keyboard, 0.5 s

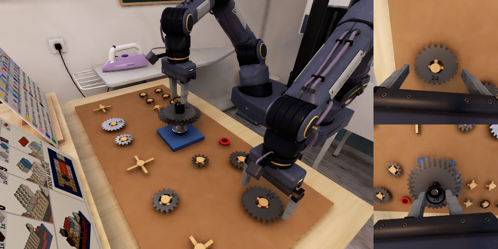R -25 310 615, 0 100 0, -67 0 74, 41. L 192 429 323, 0 100 0, -56 0 83, 110. Base. Camera 482, 0 56 83, 100 0 0

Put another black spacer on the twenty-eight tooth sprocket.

R> d1 f8 s1 x10
